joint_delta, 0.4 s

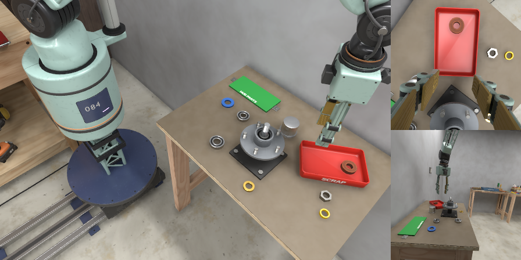R joints -28 45 88 0 46 -4, 798 412 177, 2 1 -100, 53 -85 0, 69. Torso joints 143. Base. Camera 947 -194 805, -48 40 -78, 65 76 0

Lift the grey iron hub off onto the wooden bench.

R512426620501467520500 B500500500
